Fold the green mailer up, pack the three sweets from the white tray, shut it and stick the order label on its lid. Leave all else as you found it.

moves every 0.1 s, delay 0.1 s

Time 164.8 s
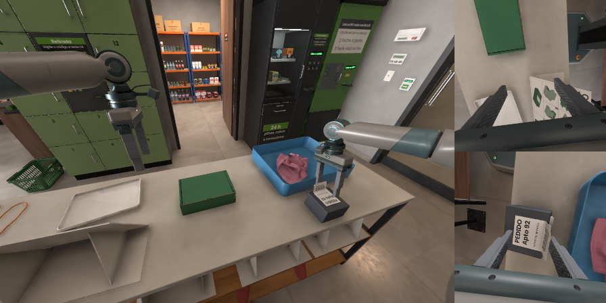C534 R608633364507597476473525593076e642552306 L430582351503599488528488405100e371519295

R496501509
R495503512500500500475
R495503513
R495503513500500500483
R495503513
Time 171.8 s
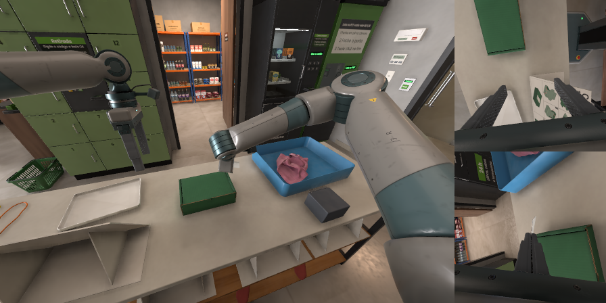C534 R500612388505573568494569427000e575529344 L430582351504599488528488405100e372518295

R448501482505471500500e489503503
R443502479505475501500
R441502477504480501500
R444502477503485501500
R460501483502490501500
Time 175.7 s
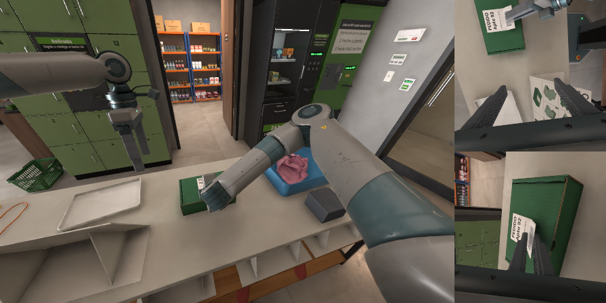C534 R477637371479568570519573434012e560549350 L430582351504599488528488405100e372519295

R501498499
R503493493
R505487487
R506482482
R505479483
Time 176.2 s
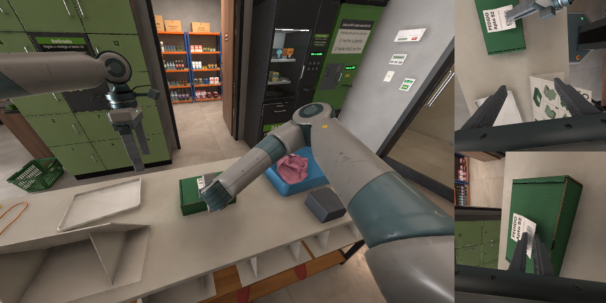C534 R478635369479568570519573434012e561548349 L430582351504599488528488405100e372519295

R500475501
R494473522e505479496
R488479543e502483496
R484489555e499491498
R483504558
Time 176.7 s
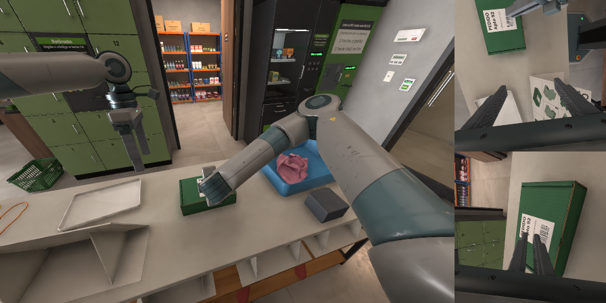C534 R476627374479568570519573434012e562541348 L430582351504599488528488405100e372519295

R484515555501500500500
R488524541
R493529525
R497529512
R500527504
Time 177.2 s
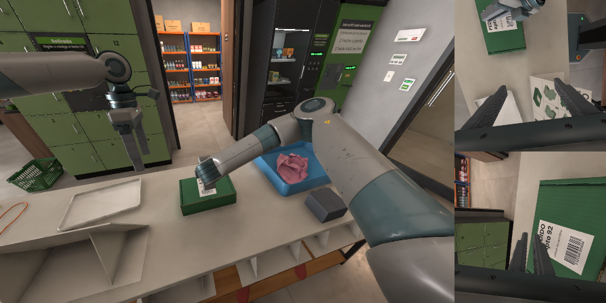C534 R471633391480568570519573434012e559548349 L430582351504599488528488405100e372519295

R501518501
R501509499
R501496497e498494499
R503486493e501485498
R507484479
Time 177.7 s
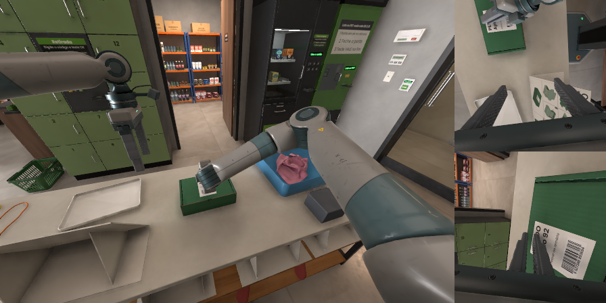C534 R471637393479567571519574435012e559550350 L430582351504599488528488405100e372519295

R510487467
R510497468
R507508478
R504515490
R502518497
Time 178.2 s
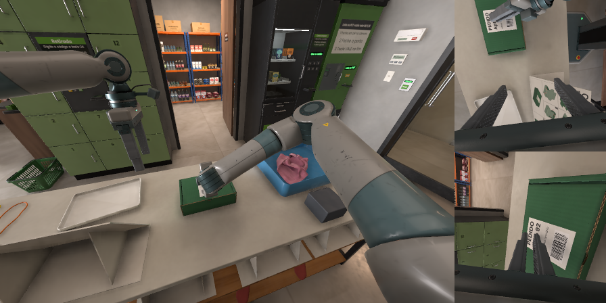C534 R473635384479568571519573435012e560549350 L430582351504599488528488405100e372518295

R501514499
R501506498
R501496497
R503486493e501486498
R506484480
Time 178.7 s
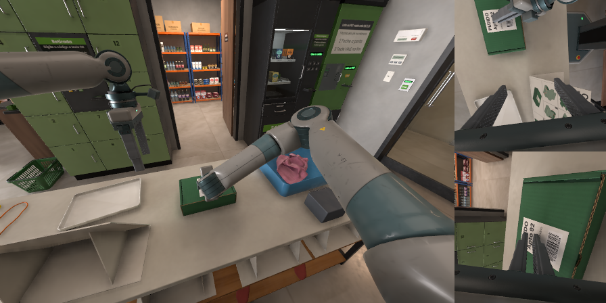C534 R474637383480568571519574435012e560550350 L430582351504599488528488405100e372519295

R510487469
R510498469
R507508479
R504515491
R501517497
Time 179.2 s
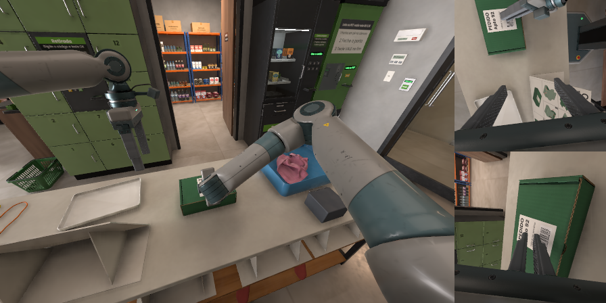C534 R476635375479568570519573435012e560549350 L430581351504599488528488405100e372518295

R501513499
hold
hold
hold
hold
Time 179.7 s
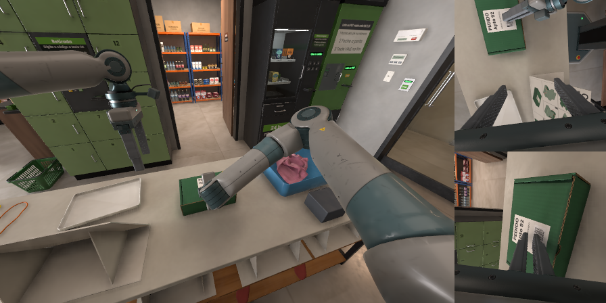C534 R476638375479567571519574436011e560551350 L430582351504599488528488405100e372519295

R501485499
R502465498e507469496
R506450497e512457493
R511445495499500500517
R516449493
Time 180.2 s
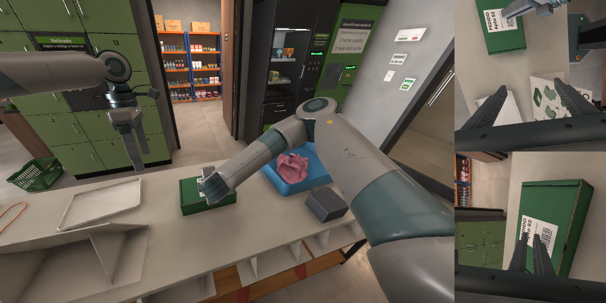C534 R477627374480568570519573435024e563541348 L430582351504599488528487405100e372518294

R519453493500500500523
R520454494
R519457494
R514467495
hold
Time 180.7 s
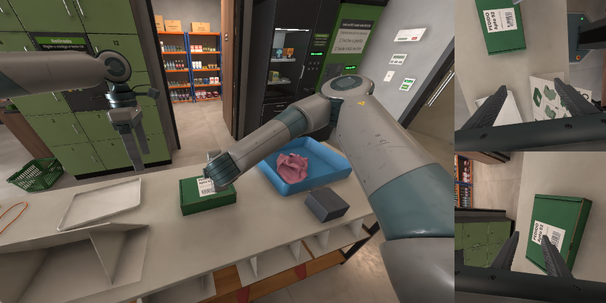C534 R484610372479568570519573435047e572529344 L430582351504599488528488405100e372518295

hold
hold
hold
hold
hold
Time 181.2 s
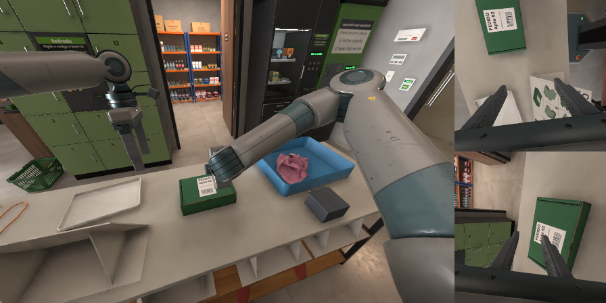C534 R485608372480568570519573435047e573528344 L430582351504599488528488405100e372518295

hold
R501499499
hold
hold
hold
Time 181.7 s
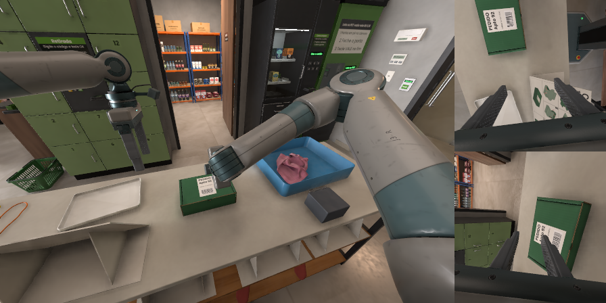C534 R485608372480568570519573435047e573528344 L430582351504599488528488405100e372518295

hold
hold
hold
hold
hold
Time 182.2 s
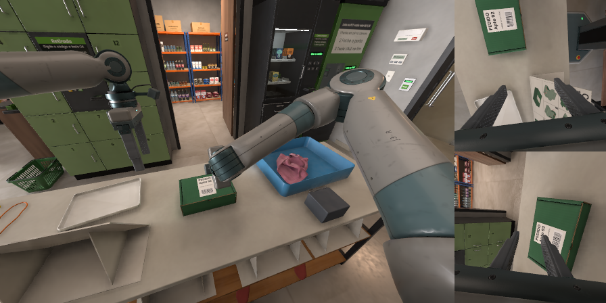C534 R485608372480568570519573435047e573528344 L430582351504599488528488405100e372518295

done
